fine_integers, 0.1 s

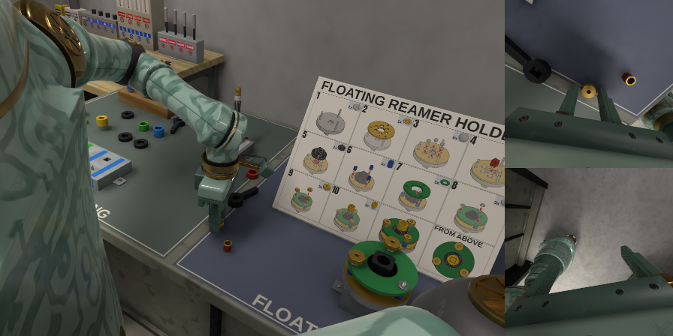R 320 -477 224, 0 0 -100, 0 -100 0, 110. L 302 297 19, -1 0 -100, -40 -92 0, 34. Base. Camera 221 -260 526, 21 81 -55, 98 -19 8
32033,-47688,22389,31411,-1,-11,11000,30199,29695,1898,-30753,6412,111,3371,0,0,0

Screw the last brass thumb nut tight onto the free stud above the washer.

32029,-47684,22390,31406,-2,-15,11000,30163,29702,1880,-30749,6417,104,0,1,0,0
